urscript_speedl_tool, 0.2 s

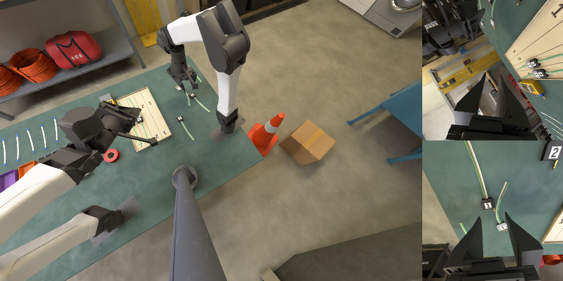R -110 560 495, -4 100 6, -77 0 -63, 49. L -272 450 285, 0 39 92, -60 74 -31, 27. Camera 619, 0 93 36, 100 0 0

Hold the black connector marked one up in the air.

speedl(in_tool([0.016, -0.056, 0.042, 0.01, 0.02, -0.02]), a=5) # right
rq_move(88) # right
speedl(in_tool([0.024, -0.032, 0.036, 0.00, -0.02, -1.62]), a=5) # left
rq_move(163) # left
